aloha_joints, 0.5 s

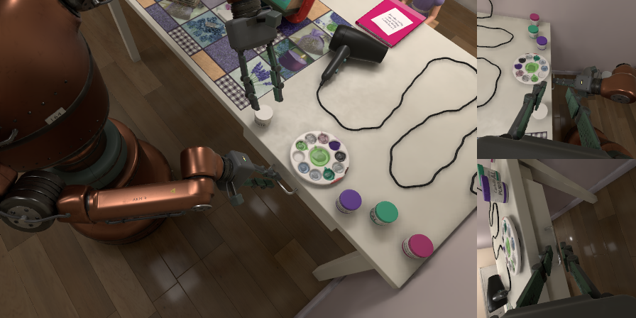R joints 61 -16 -45 50 -148 45 65, 543 432 44, 32 66 -68, 3 -73 -68, 21. L joints -26 62 51 125 -96 75 -4, 425 479 273, 63 -13 -77, -20 -98 0, 50. Torso joints 291. Camera 738 161 864, -34 26 -91, 59 81 1
[-0.447, 1.081, 0.895, 2.176, -1.672, 1.315, -0.077, 0.36, 1.056, -0.283, -0.783, 0.869, -2.585, 0.787, 1.141, 0.15, 0.291]

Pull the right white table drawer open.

[-0.447, 1.080, 0.895, 2.176, -1.671, 1.315, -0.078, 0.36, 1.124, -0.310, -0.831, 0.725, -2.499, 0.688, 1.127, 0.15, 0.291]
